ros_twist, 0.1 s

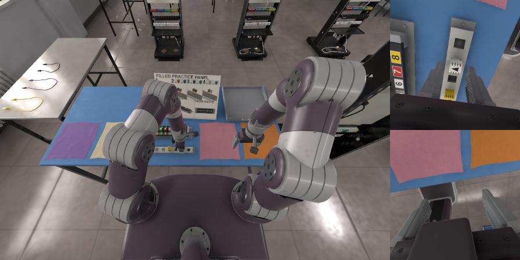R 317 -247 201, -1 0 -100, 0 -100 0, 94. L 377 79 53, 1 0 -100, -100 1 -1, 40. Base. Camera 10 -1 854, 52 0 -85, 0 -100 0

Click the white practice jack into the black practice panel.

right_twist: {linear: {x: 0.003, y: 0.000, z: -0.001}, angular: {x: 0.00, y: 0.00, z: 0.00}}
right_gripper: {position: 0.094}
left_twist: {linear: {x: 0.000, y: 0.000, z: -0.057}, angular: {x: 0.00, y: 0.00, z: 0.00}}
left_gripper: {position: 0.040}
cmd_vel: {linear: {x: 0.000, y: 0.000}, angular: {z: 0.00}}
